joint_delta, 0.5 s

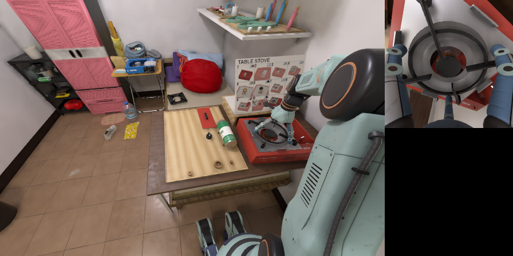R joints 37 21 92 8 59 56, 397 -299 108, -1 1 -100, -12 -99 -1, 142, tips 0 -90 142, 78 45 142, -78 45 142. Torso joints 161. Base. Camera 58 194 610, 65 -14 -74, -21 -98 0

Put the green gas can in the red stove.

R462462476490556544485t500514505i480489504m520489504 B500500500
